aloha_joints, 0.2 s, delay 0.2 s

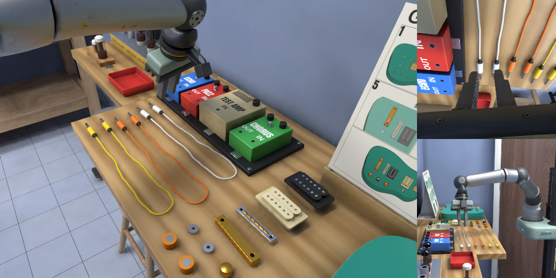R joints -63 61 -62 64 75 79 84, 568 465 105, -3 40 -92, -98 -19 -5, 21. Torso joints 470. Camera 266 -128 458, 46 65 -60, 82 -58 0
[-1.099, 1.057, -1.080, 1.117, 1.304, 1.387, 1.467, 0.19, 0.470]

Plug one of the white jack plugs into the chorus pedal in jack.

[-1.048, 1.185, -1.019, 0.927, 1.353, 1.331, 1.696, 0.19, 0.470]
